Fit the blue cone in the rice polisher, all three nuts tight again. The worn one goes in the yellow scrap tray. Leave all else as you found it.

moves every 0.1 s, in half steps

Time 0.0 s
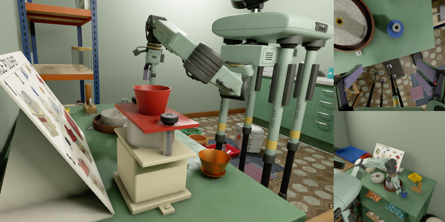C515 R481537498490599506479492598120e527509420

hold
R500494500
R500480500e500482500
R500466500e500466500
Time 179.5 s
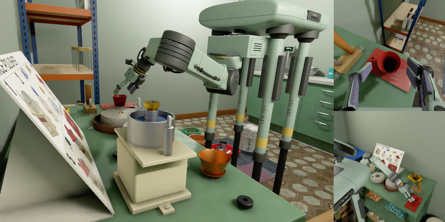C515 R447552522444573540559500581086e503502410

R472538521
R480526516
R488514508
R493508506
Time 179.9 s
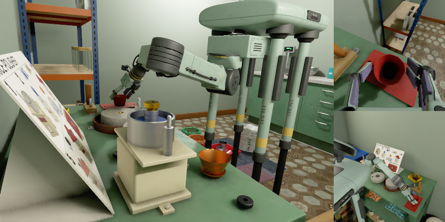C515 R442558526444573540559500581086e498505413

hold
hold
hold
R500500500500500500469
hold
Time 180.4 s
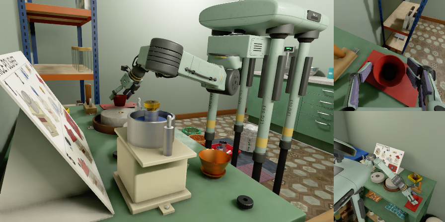C515 R442558526444572540559500581086e497506414

hold
hold
hold
R500500500
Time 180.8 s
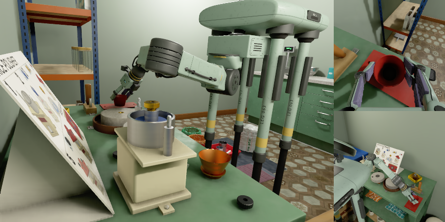C515 R442558526444572540559500581070e497506414

hold
hold
hold
hold
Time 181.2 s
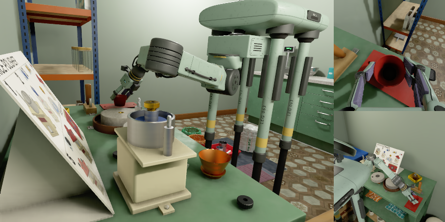C515 R442558526444572540559500581069e497506414

R501480498
R501458492
R507436473500498500500
R516428448
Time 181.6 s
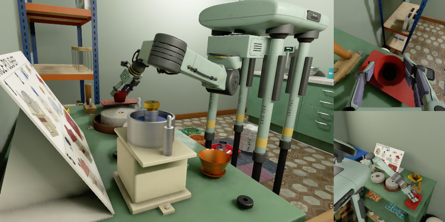C515 R442551524444573540558500581069e501502412

R523430425500498500500
R527440411501498498500
R528448403501496498500
R530454400499494497500
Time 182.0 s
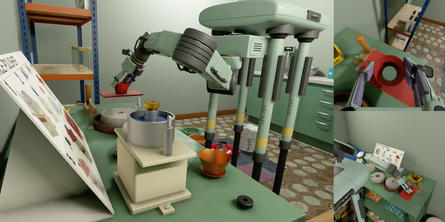C515 R448538506444573539557499582069e520501400

R530460400500490496500
R529464397499488493500
R529466395499484493500
R530466393497480492500
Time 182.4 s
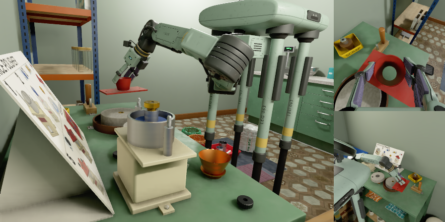C515 R454530485444576534550498587069e540504393

R533468392498478490500
R531470391498476490500
R531470391498474490500
R530470393498472490500
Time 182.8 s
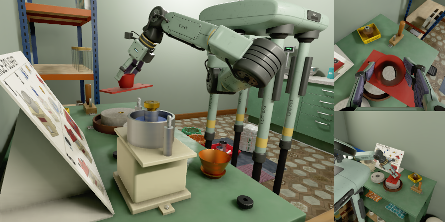C515 R461524463445580524535496594069e557506391

R531470391498470490500
R530472389496468490500
R529472391495468491500
R529472391496466494500
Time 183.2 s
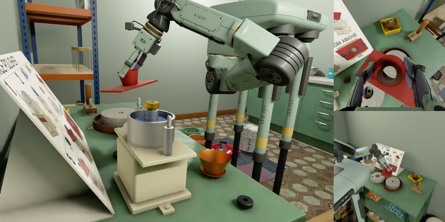C515 R467518440447584510513497599069e571504393

R529472391495464496500
R528472388495460496500
R527474390494460498500
R526476387494460499500
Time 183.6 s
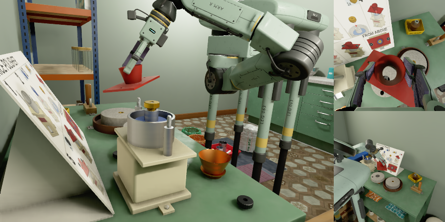C515 R472513418448585493487500599069e582500396

R526478387493458501500e532486516
R526480389493456501500
R526482387493454506500
R527484390492456508500
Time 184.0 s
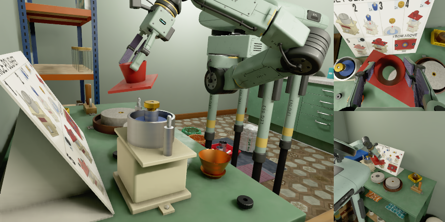C515 R478509394452584474457503590069e588497400

R533488388491454511500
R536488389490454513500
R541492394489456515500
R545496395490458518500
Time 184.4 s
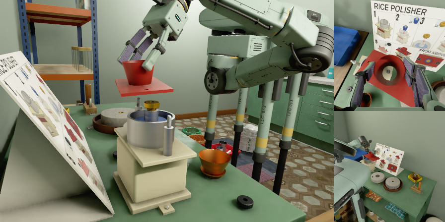C515 R485507371456577454431503572069e595496403

R542504411492470514500
R536508431494482508500
R523514456
R512518477
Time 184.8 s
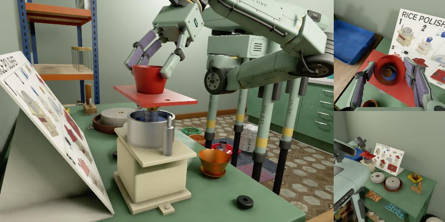C515 R492509356458572445420500560069e600500404

R504516491
R501508498
R502504501
hold
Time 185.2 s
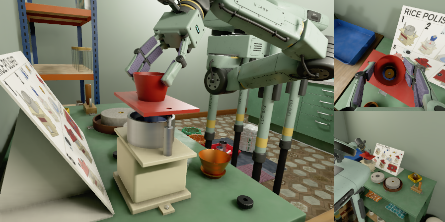C515 R493512355459572445420500560069e601501404

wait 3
R501498503
R501500503
R501504503
R501506503
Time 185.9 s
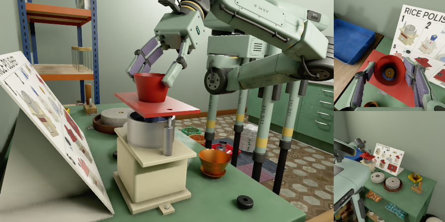C515 R493512355459572445420500560069e601502404

R502508501
R500510500
R499512502
R499510502
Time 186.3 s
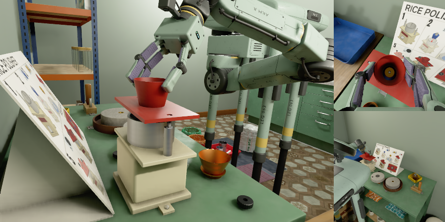C515 R493515355459572445420500560069e601503404

R502510501
R502510501
R500510500
R500508500
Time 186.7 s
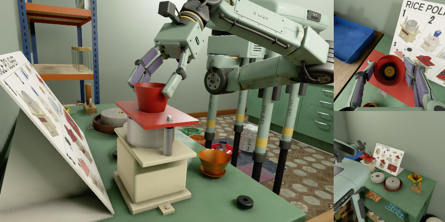C515 R493517355459572445420500560069e602504404

R500506500
R502504501
hold
hold
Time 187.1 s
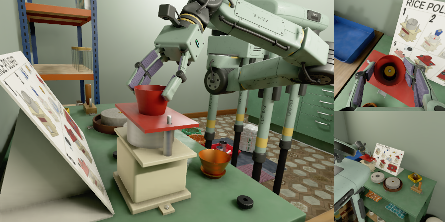C515 R493518355458572445420500560069e602505404

hold
R499502502500500500517
hold
hold
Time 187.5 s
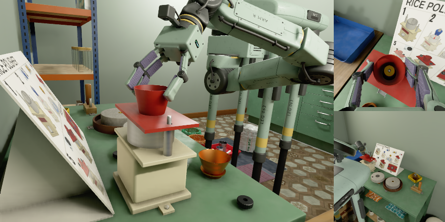C515 R493518356459573445420500561080e602505404

hold
hold
hold
R505492504
R512480514
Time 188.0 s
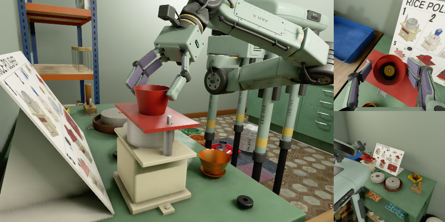C515 R493518356459572445420500560086e602505404

R524468525501500498500
R539462530503502497500
R556470522510502491460
R572486505518504484460
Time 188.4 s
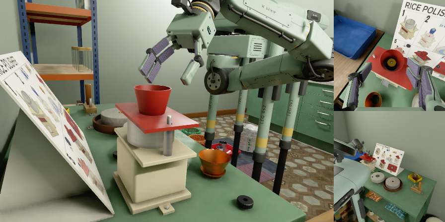C515 R501511361460575447421501561086e607502408

R581506483523506477460
R587524465526506474460
R589544455529506473462
R585558454529508473500
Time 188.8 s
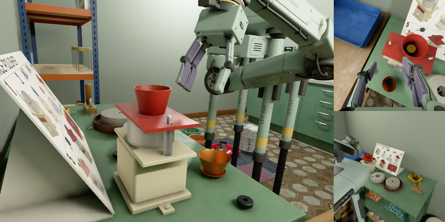C515 R519516355472589464424503565059e610502410

R575568456529508473500
R570576458529508473500
R561584463528508475500e481508483
R550592469527508477500e480504485
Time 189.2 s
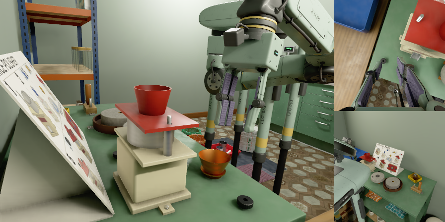C515 R534531346488598485429502570038e607504408

R538592477522506479500e482508486
R526586485518504484500
R514570493511502489500
R506550496
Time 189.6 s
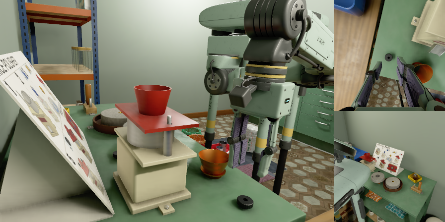C515 R540549343499600499432500573038e604508404

R503532499501500498500
R502520501
R500512500
hold
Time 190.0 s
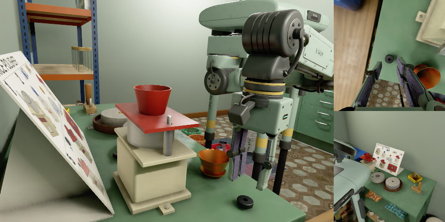C515 R540554343500600500432500573038e604510404

hold
hold
R500514500
R500530500
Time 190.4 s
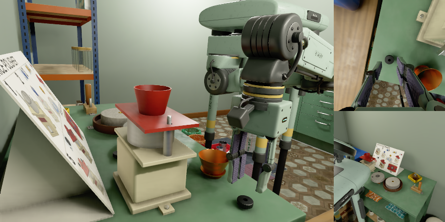C515 R540556343500600500432500573038e605511404

R500540500
R500540500
R500534500
R500524500
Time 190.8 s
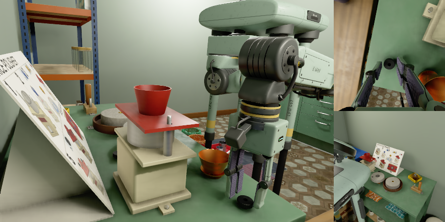C515 R540564343500600500432500573038e606514404

R500514500
R502508501
hold
R500502500
R500500500500500500483
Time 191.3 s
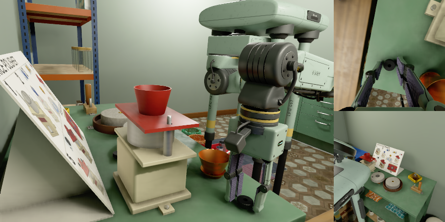C515 R540565343500600500432500573038e606515404

hold
hold
hold
hold
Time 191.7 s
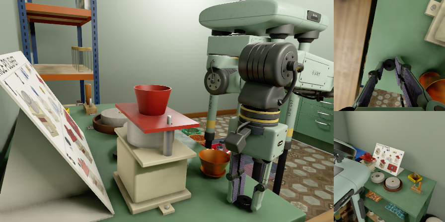C515 R540565343500600500432500573029e606515404

hold
hold
R500500500500500500490
hold
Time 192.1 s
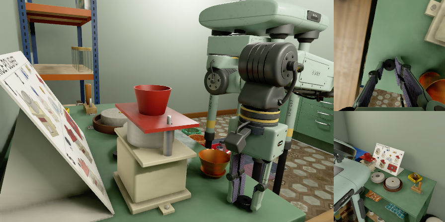C515 R540565343500600500432500573028e606515404

hold
hold
hold
R500482500
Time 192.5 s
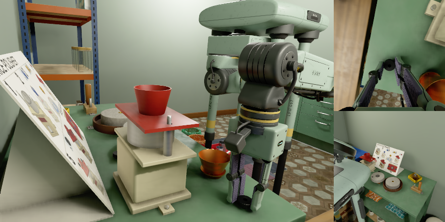C515 R540565343500600500432500573028e606515404

R498462499500498500500
R498434499500490500500
R496418500500478500500
R489404500501460498500
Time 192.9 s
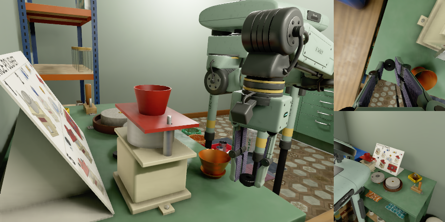C515 R540551343500600499424500565028e604509404

R483400499501446498500
R470402498500438500500
R458408497500436500500
R442424497500436500500
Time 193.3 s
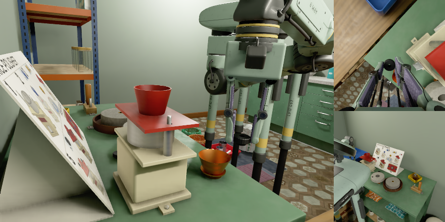C515 R532530342500600500403500525028e596497403

R429434498500434500500
R424448500500434500500
R421456501500434500500
R420466499500434500500
